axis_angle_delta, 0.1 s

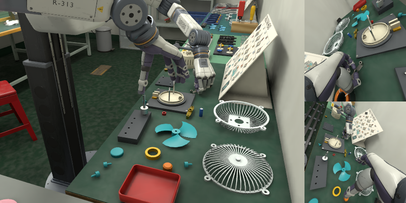R 458 -259 193, 0 -1 -100, 49 87 0, 96, tips 15 -12 123, 21 106 124, 4 106 125, -13 107 122, -28 104 102. L 513 120 -2, 0 0 -100, -41 91 0, 4, tips 18 -33 106, 19 -59 108, 7 -45 64, -10 -42 57, -22 -42 52. Base. Camera 628 -820 459, -28 83 -48, 95 32 0

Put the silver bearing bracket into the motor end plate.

right position: 0.0 0.0 0.0
left position: 0.0 -0.1 0.0; rotation: 0.38 0.76 -0.52 0.1; gripper: 0.1; thumb: 0.0 -0.2 -0.1; index: 0.1 0.5 -0.2; middle: 0.0 0.0 -0.1; ring: -0.1 -0.1 -0.1; little: 0.0 0.0 0.0
base: 0.0 0.0 0.0
